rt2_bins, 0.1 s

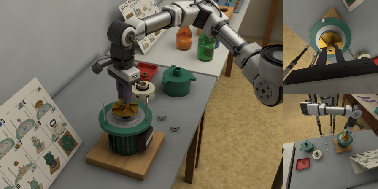R 684 142 244, 1 0 -100, 89 -46 1, 26. Base. Camera 296 898 845, 33 -75 -57, -92 -39 -1

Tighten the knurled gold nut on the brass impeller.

0 128 128 128 128 127 88 254 128 128 128
